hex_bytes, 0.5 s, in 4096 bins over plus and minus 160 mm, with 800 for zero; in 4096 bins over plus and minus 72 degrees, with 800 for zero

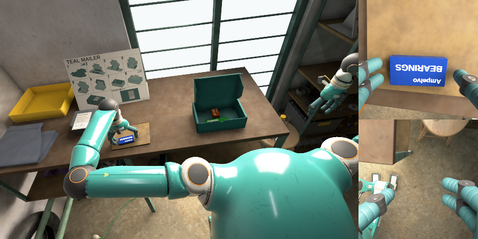R 557 602 583, -2 100 7, 96 0 27, 60, tips 0 -39 145, 12 38 146, -12 38 146. L -317 708 567, -2 99 13, 97 -1 23, 90, tips 0 54 146, 12 -53 147, -12 -53 147. Base. Camera 1562, -5 72 69, 100 7 0

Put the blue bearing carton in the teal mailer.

80080080080080080084C8008008008008008008008008007F17FF8638008008004B88007D080280082880080082A7FD800800800
